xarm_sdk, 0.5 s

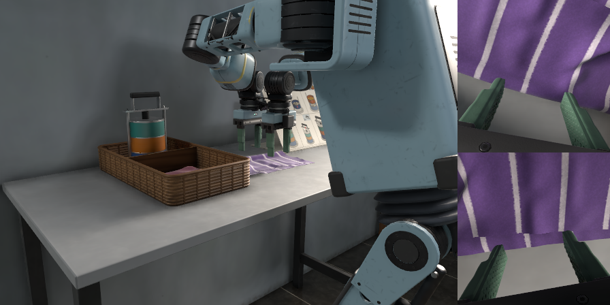R 363 -61 57, 0 -2 -100, 3 -100 2, 66. L 479 -50 56, -1 1 -100, -3 100 1, 66. Base. Camera -365 800 304, 73 -65 -22, -67 -74 0
right.set_servo_cartesian([363.1, -60.7, 56.8, 178.7, 0.0, 1.8])
right.set_gripper_position(506)
left.set_servo_cartesian([479.1, -49.7, 56.5, 179.5, -0.3, -178.2])
left.set_gripper_position(508)
base.move(0.0, 0.0, 0.0)

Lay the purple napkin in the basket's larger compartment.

right.set_servo_cartesian([368.7, -54.5, 53.1, 178.8, -0.1, -3.0])
left.set_servo_cartesian([475.8, -55.8, 52.8, 179.3, -0.2, -183.3])
